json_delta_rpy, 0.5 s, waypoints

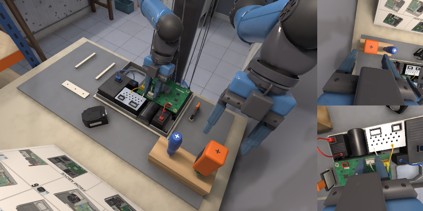R 519 35 86, 34 -6 -94, -18 -98 0, 30. L 697 263 261, 40 -8 -91, -18 -98 0, 70. Camera 888 158 564, -55 -13 -82, -35 93 9

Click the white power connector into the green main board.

{"right": {"position": {"x": 4.1, "y": 9.0, "z": 58.0}, "rotation": {"roll": 0.1, "pitch": 0.1, "yaw": -0.1}}, "left": {"position": {"x": 0.0, "y": -0.1, "z": -0.1}}}
